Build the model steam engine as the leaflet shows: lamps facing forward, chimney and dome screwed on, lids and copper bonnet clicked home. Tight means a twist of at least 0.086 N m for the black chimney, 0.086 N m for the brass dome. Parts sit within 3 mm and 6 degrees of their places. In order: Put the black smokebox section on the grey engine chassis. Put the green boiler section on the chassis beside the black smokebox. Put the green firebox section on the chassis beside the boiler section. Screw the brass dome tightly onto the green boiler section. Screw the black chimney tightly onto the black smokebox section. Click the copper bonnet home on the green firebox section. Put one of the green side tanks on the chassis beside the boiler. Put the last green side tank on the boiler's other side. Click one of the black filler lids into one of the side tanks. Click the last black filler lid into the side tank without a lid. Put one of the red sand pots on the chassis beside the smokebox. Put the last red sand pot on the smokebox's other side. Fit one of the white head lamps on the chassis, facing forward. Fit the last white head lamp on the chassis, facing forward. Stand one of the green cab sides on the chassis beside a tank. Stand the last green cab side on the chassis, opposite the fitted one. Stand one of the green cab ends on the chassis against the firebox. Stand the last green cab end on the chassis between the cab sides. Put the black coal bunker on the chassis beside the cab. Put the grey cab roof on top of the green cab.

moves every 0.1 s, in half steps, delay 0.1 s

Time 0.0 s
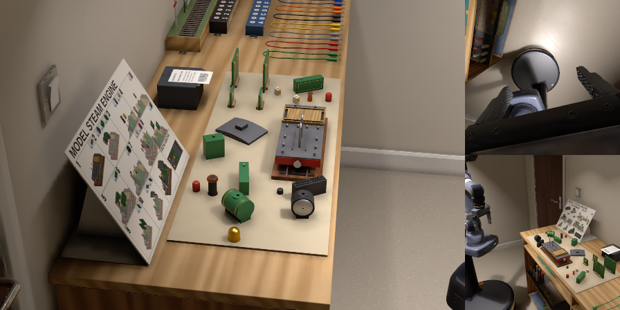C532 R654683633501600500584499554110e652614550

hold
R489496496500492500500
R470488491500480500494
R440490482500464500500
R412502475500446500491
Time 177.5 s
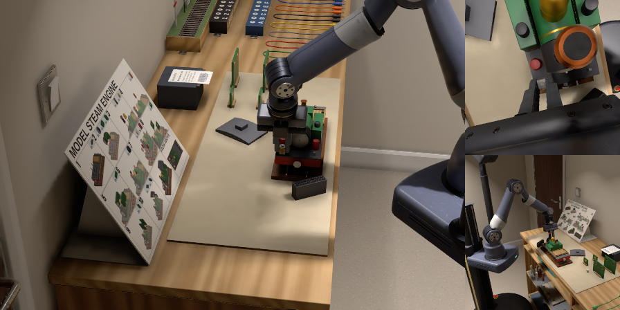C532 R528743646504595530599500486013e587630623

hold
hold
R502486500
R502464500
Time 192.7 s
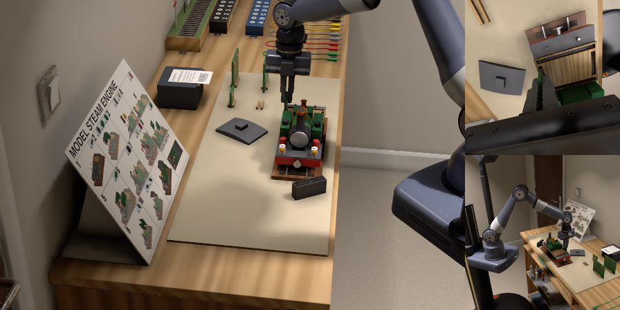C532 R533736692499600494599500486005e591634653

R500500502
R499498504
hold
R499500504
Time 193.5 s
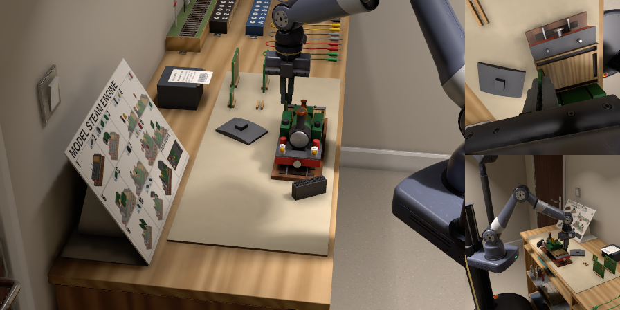C532 R533738693500600495599499486005e591635653

R502508498506500501500
R502504498
hold
R502500500
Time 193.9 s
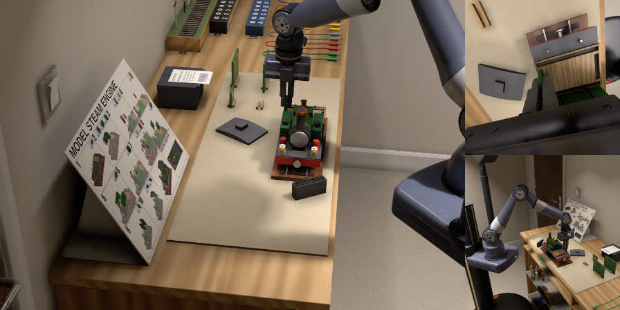C532 R533739692500600501599500486005e591634651

hold
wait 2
R502498500500500500510
R502498500500500500508
hold
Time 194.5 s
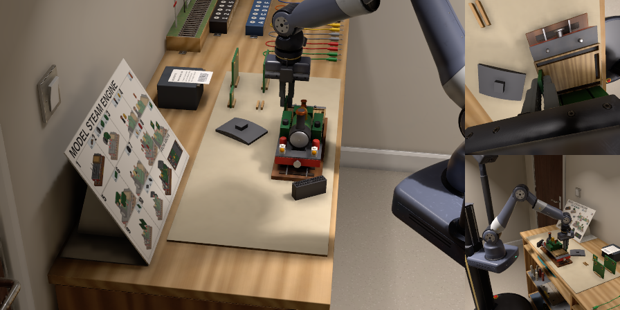C532 R533739692500600501599500486013e591634651

hold
R504488499
R504464499
R500444498
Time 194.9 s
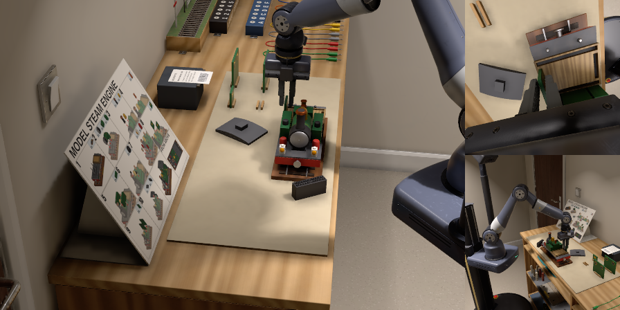C532 R533737692500600501599500486013e591634651

R493438495
R475452486500500500503
R446466469
R420486453500500498505
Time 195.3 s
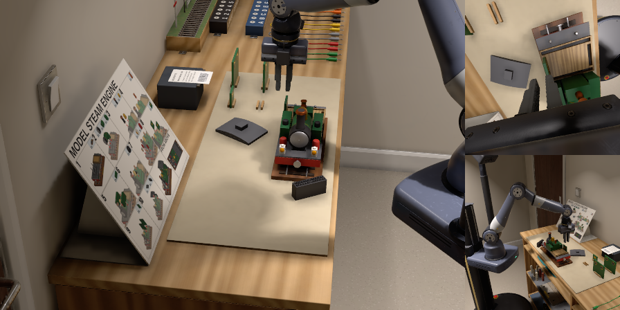C532 R526725689500600501599500486016e591632648

R409504447
R409518447
R410528449
R416540452
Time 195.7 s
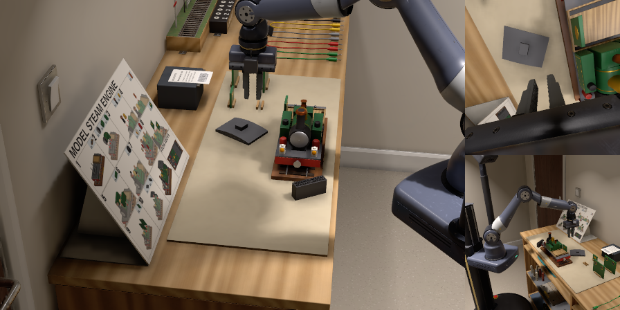C532 R505729678501600501599499486018e578642645

R425554459
R441558466
R468552479
R488538492
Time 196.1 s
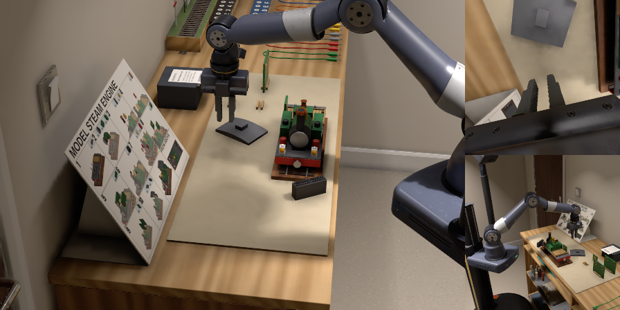C532 R492741671501600501599499486018e567654644

R498516498
hold
hold
R504498499
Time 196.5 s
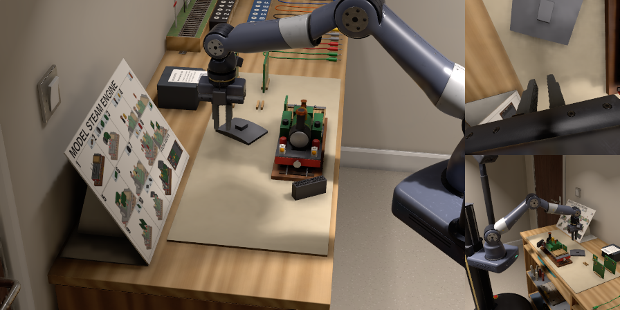C532 R492743671501600501599499486018e566655644

B502498500
B509493500
R502498502 B519486500
B529478500
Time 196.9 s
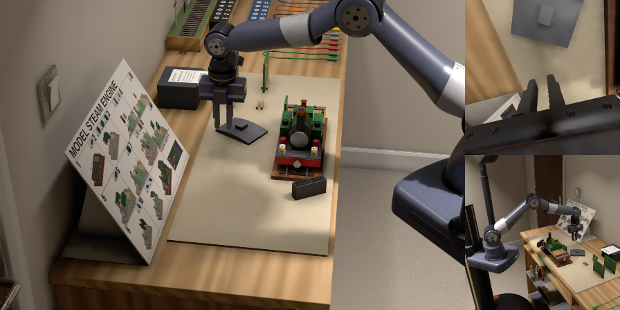C532 R492743673501600501599499486018e566654645

B537471500
B543467500
R502498500500498500500 B548463501
R500500502 B549462501
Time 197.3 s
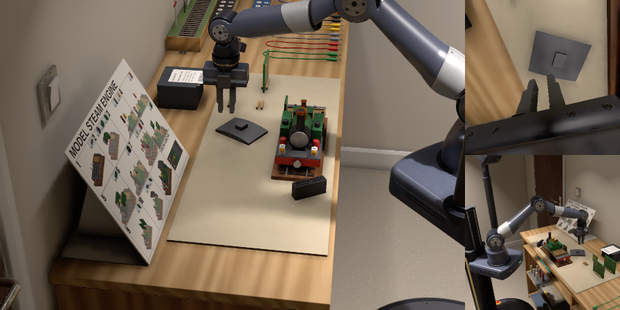C532 R494743695501600501599499486018e568654665

B549462500
B546464500
B540468500
B533474500
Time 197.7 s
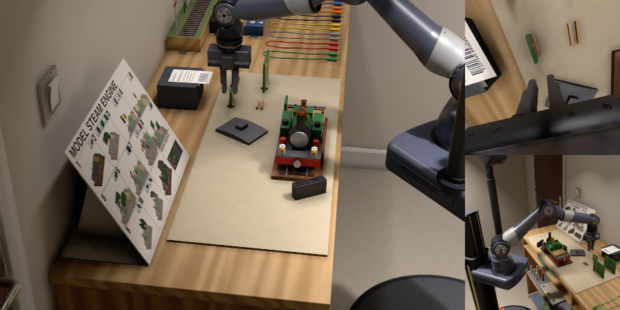C532 R496743721501600501599499487018e570655691

B525481500
B515489500
B506496500
hold
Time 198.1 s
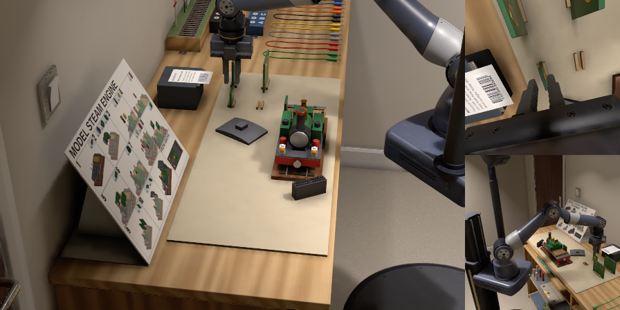C532 R497743733501600501599499487018e571654706

hold
hold
R503512506500502500500
R505528505
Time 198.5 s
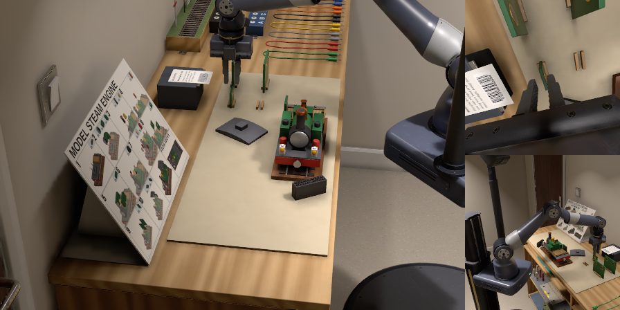C532 R497744733501600501599499486018e571655706

R505540503500502502500
R502542502
R502530500
R502514500500500500500
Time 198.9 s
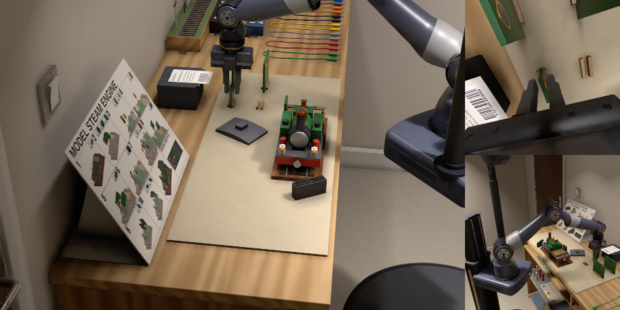C532 R497752734500600501599500485018e570658707

hold
hold
R504498499500500500482
hold
hold
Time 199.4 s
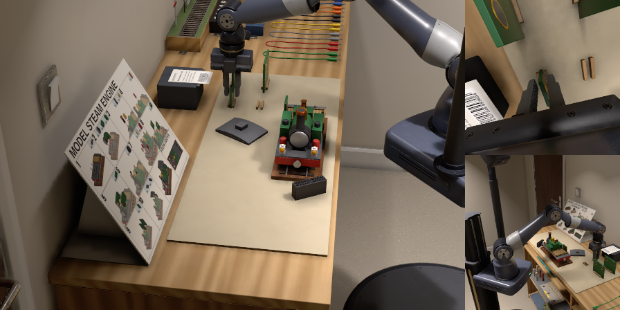C532 R497753734501600501599500485018e569659707

hold
hold
hold
R502494498
R502474498
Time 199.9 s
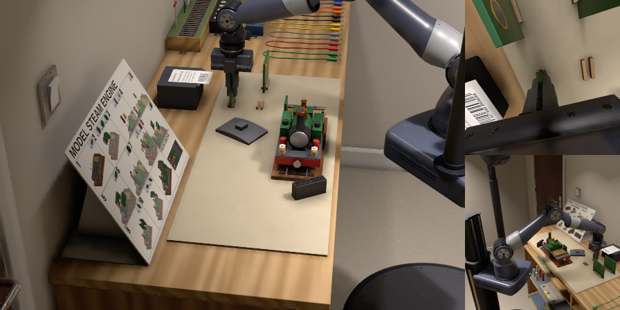C532 R497753734501600501599500485005e569659707

R507452495
R527432483
R549426467
R565428454
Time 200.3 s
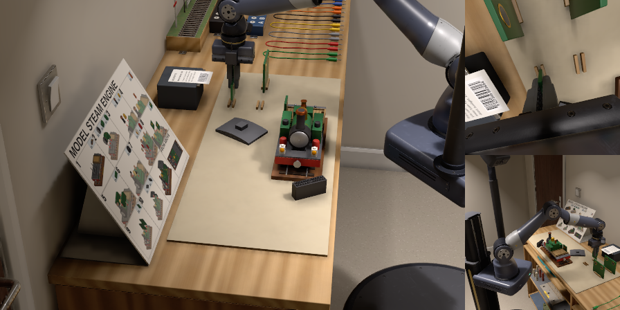C532 R501742731500600501599500485005e576648704

R574438446
R579448443
R583456440
R586462438
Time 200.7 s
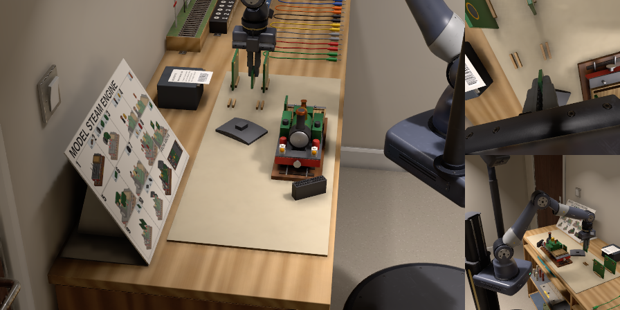C532 R514731721500600501599500485005e587635698

R586466436
R586474438
R588482437498500498500
R588492437
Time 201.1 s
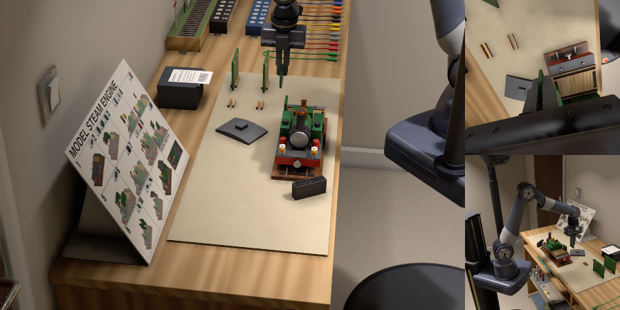C532 R532724707500600501599500485005e604623690

R588504437
R577524443
R566542451
R542548472
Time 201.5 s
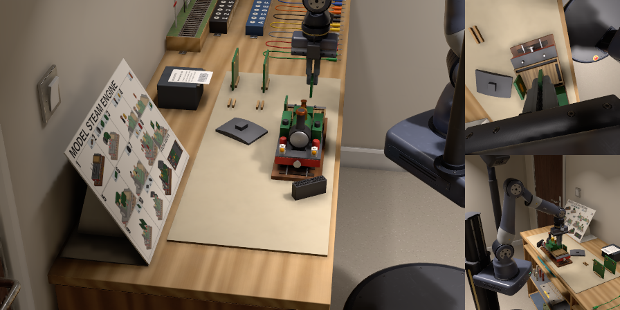C532 R550725694500600501599500485005e618618684

R518542489
R508526497
hold
hold
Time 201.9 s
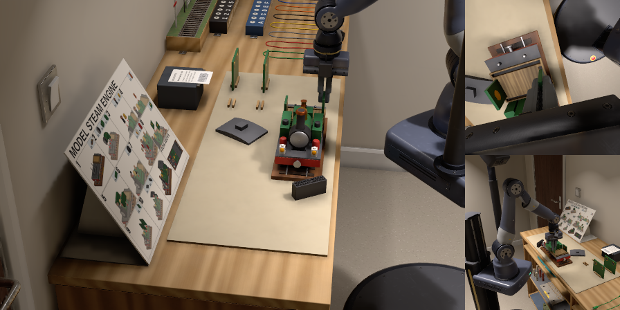C532 R556734689501600500599500485005e617618684

hold
R500502502494500501500
R498508500488500502500
R498510500488500502500
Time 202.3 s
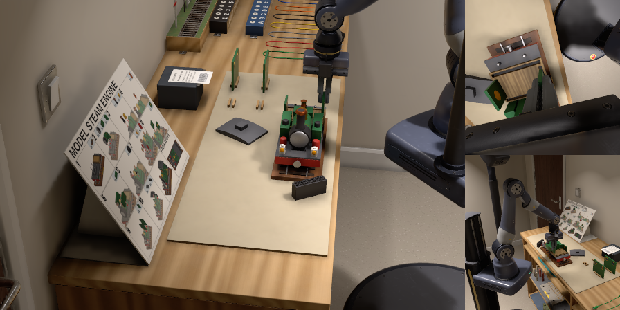C532 R556735689500600497599500486005e617618684

R500508502492500501500
R502508502
R504506501
R506502501
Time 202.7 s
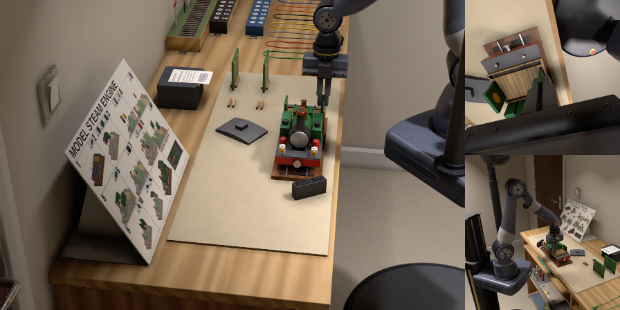C532 R555737689499600492599500485005e615619685

R507500503
R505500505
hold
R503500504502500500500
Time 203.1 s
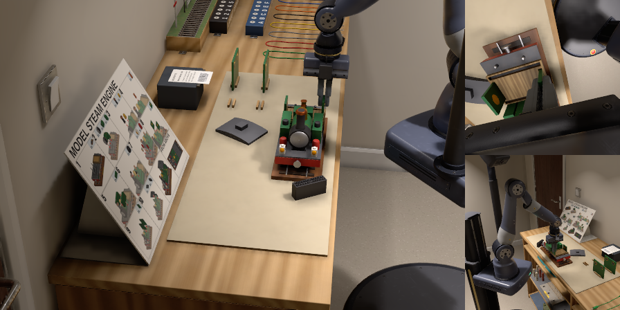C532 R556737690499600492599500486005e615618685

R502504502506500499500
R500506498510500498500
R500506498510500498500
R500506498506500499500
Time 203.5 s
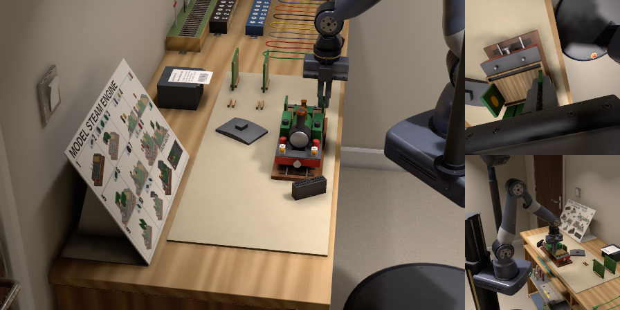C532 R556738690500600497599500486005e614619685

R500504500
hold
R502500502
hold
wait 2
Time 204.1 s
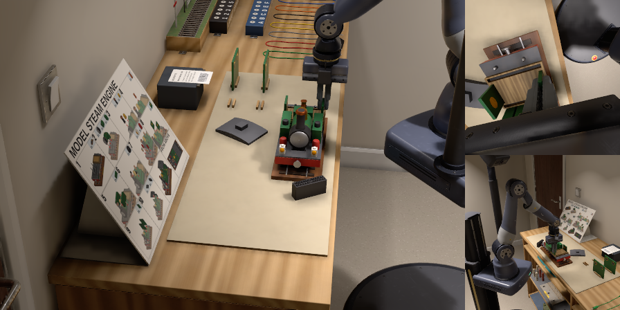C532 R556739690500600499599500486005e613619684

R502500500502500500510
R502500500502500500508
hold
hold
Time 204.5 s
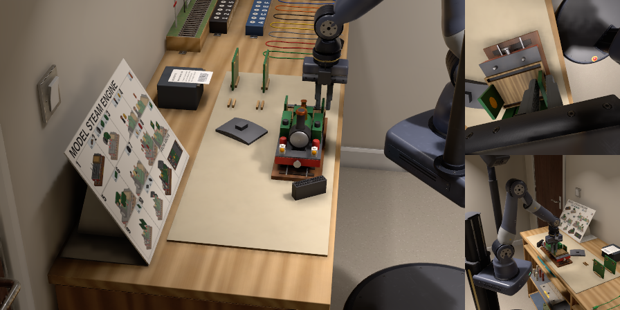C532 R556739689500600500599500486013e613619684

R502488502
R502466502
R499444504
R493426518
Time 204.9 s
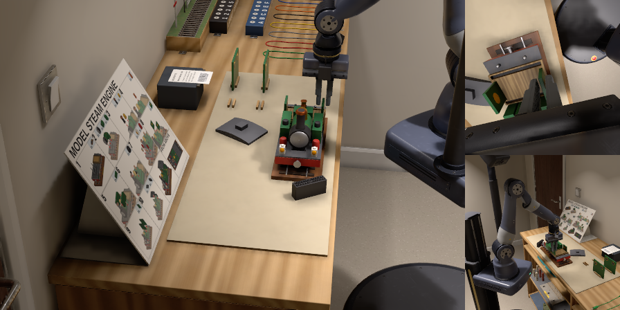C532 R555734690500600500599500486013e615618684

R482426538
R467438563
R456462581500500500503
R450480594
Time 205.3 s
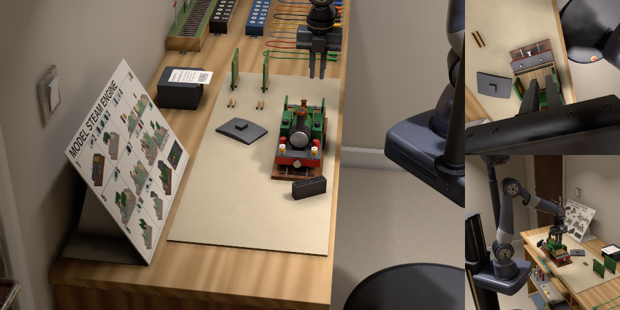C532 R550720700500600500599500485014e621617685

R451492598
R451502598
R450510596502498500504
R450516596
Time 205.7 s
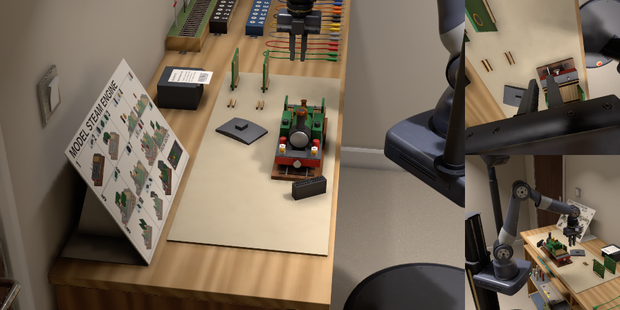C532 R537720724501600500599499486020e607623696

R452520592
R452526592
R453534590
R456540585
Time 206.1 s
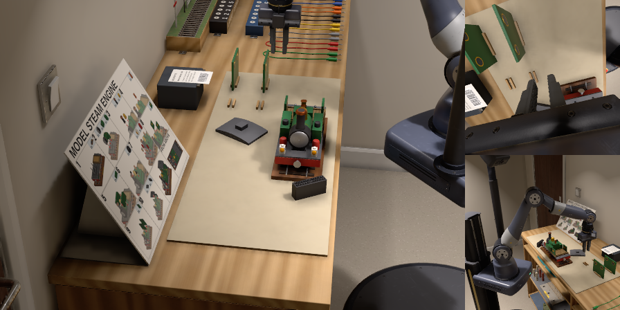C532 R528724741501600500599499486020e597630704

R464542572
R476540547
R488530523
R497514507
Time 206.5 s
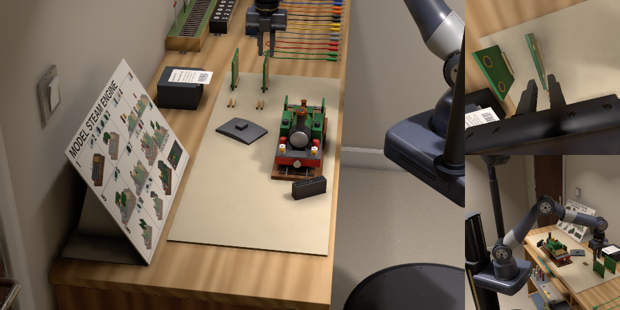C532 R521734755501600500599499486020e586642715

R500502502
hold
hold
R504512497
R506526497
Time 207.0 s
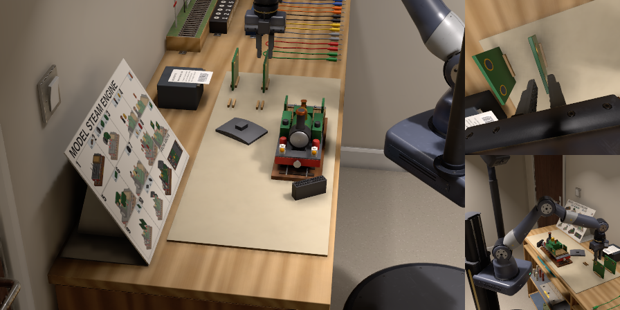C532 R520735755501600500599499486020e586643715

R504532499
R504528499
R504520499
R502510500502502502480
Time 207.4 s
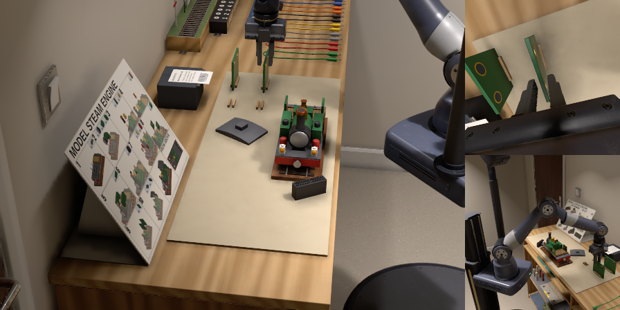C532 R521741755501600500599499486020e585644716

hold
R502498500500500500500
hold
R504494499
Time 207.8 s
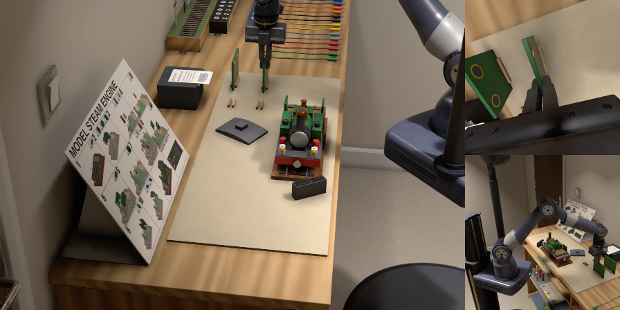C532 R521742755501600501599499486005e584645716

R504472497
R505446493500496502500
R514424467500480502500
R525414439500462500500
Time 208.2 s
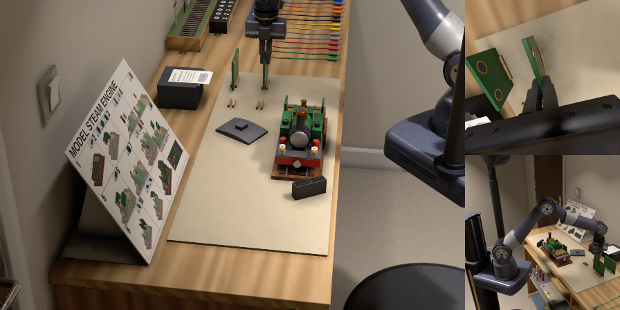C532 R521735754500600501599500488005e588639713

R535416412500448500500
R541432399500440498500
R543442389500434498500
R544450382498430500500
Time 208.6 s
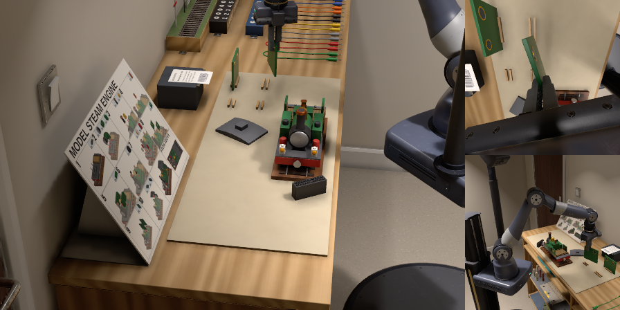C532 R527720738500600501597500522005e597629703

R546460382498430500500
R546466382500430498500
R546472382500428498500
R546478384498428500500
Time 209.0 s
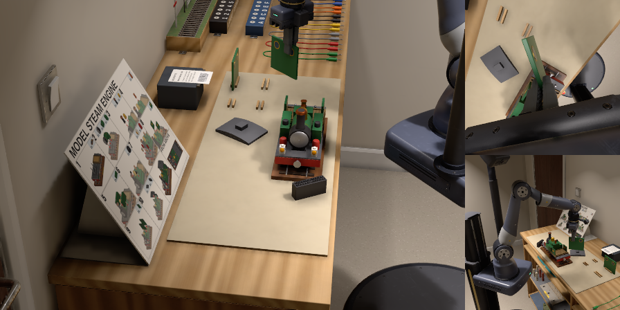C532 R536711712500600501573499569005e611620690

R546486384498430500500
R542494393498436498500
R532510417500450498500
R523526445500466500500
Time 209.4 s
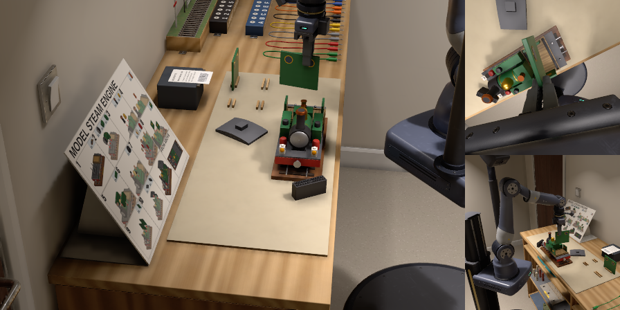C532 R545708688500600501530499596005e623616682

R511548474498484500500
R505564493
R500562502
R502550502500500500500
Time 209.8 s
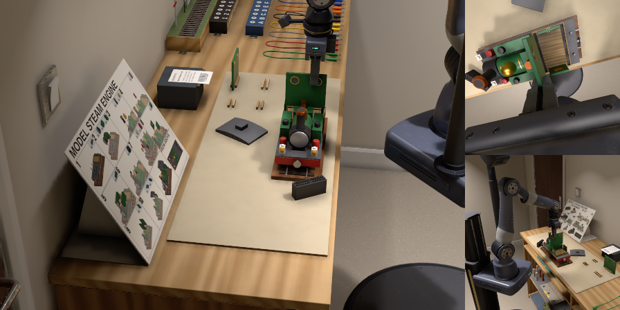C532 R548720680500600500514500599005e619617681

R502524502
hold
hold
R502498500
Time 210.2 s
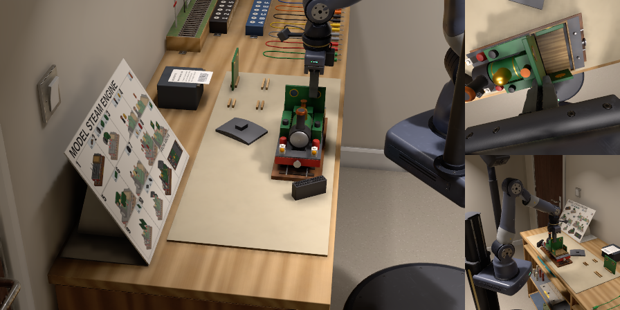C532 R548725680500600500514500599005e617618681

R500500500500500502500
R500500502501500506500
R501498504502502510500
R502500502
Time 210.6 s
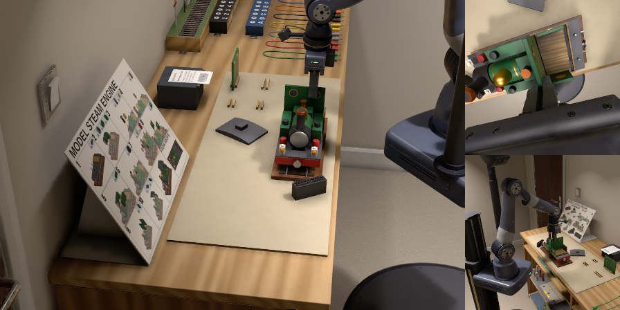C532 R548725680496600501515499599005e618617681

R502504500
R502504500
hold
R504500497
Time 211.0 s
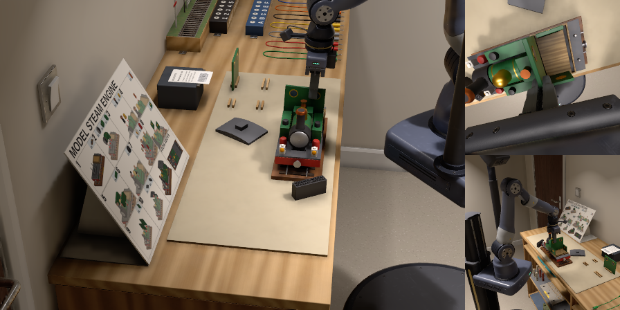C532 R548726680496600501515499599005e618617681

R506500497
hold
R505500503
R503502504500500498500
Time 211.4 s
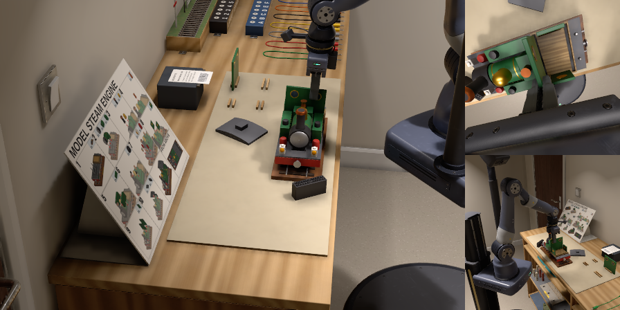C532 R548726680496600501515499599005e619617680

R498504502499500496500
R498508500499500496500
R498510500
hold
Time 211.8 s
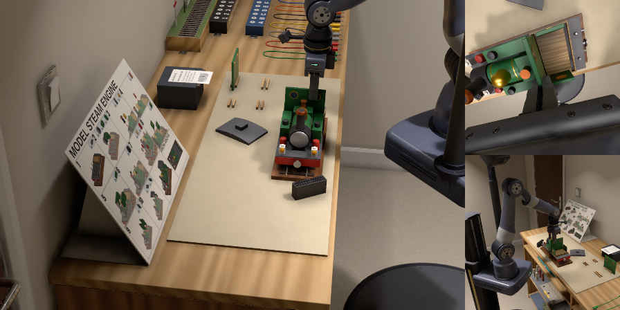C532 R548727680499600501515499599005e616618681

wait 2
R500506502
R501502504
R501504504
R500508502500500502500
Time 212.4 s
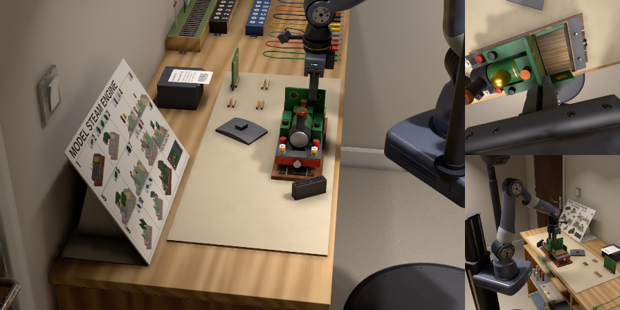C532 R548727680499600501515500599005e616618681

R502512502
R502514502
hold
R500500502500500500500
hold
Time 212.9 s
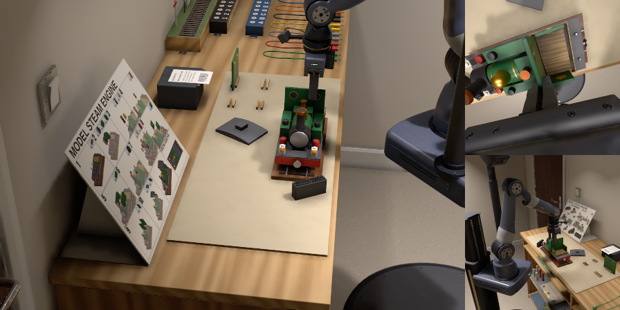C532 R548727680499600500515500599005e616618681

R502500502
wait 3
R502496502500500502500
R502492502
R502488500
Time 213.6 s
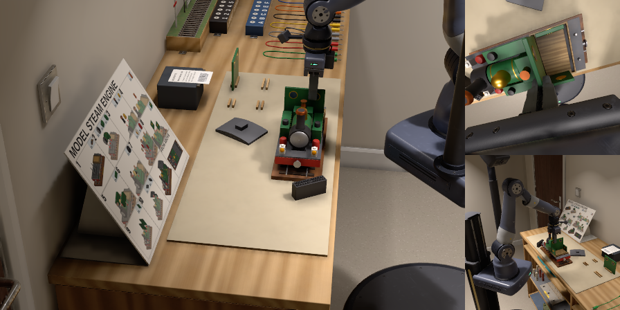C532 R548727680499600501515500599005e617618681

R502488500
hold
hold
hold
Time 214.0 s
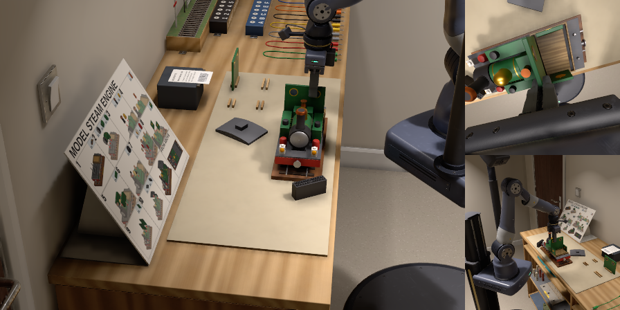C532 R548725680498600501515500599005e618618681

R502498502
hold
R502500502501500504500
R502502502501500506500
R502504502501500506500
R500504502
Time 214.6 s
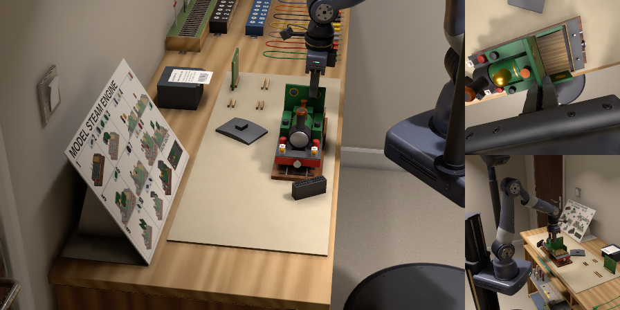C532 R548725680495600501515499599005e619617681

R502502500
R504500499
R506500497
hold
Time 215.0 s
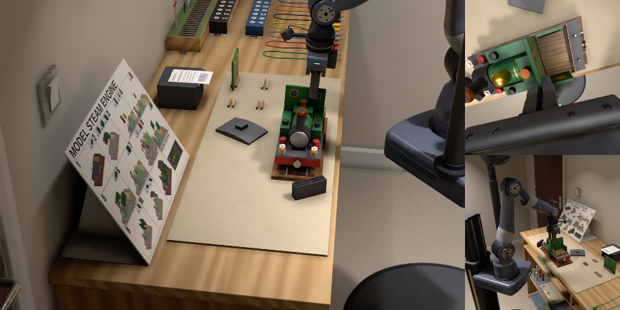C532 R548726680495600501515499599005e619617681

R504500499
R505500503500500498500
R502502502499500496500
R498504502499500496500
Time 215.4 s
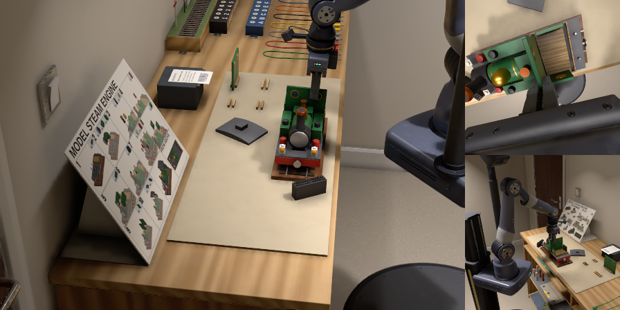C532 R548726680496600501515499599005e619617681

R498508500499500496500
R498510502
hold
R502498502500500500500
